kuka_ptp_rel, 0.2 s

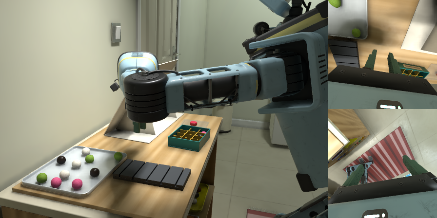R joints 148 83 -102 112 -81 105 -150, 402 -459 215, 0 -1 -100, 0 -100 1, 110. L joints 104 59 -74 110 85 -96 64, 480 311 100, -1 0 -100, 26 -96 0, 32. Torso joints 386. Base. Camera -160 991 423, 60 -75 -27, -78 -63 2

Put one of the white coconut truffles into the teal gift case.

R: PTP_REL {A1 -0.17, A2 0.01, A3 -0.13, A4 -0.03, A5 -0.10, A6 -0.18, A7 -0.07}
L: PTP_REL {A1 1.34, A2 0.65, A3 -1.42, A4 -8.23, A5 -0.07, A6 1.18, A7 -8.63}
SET_torso({t1 1.0})
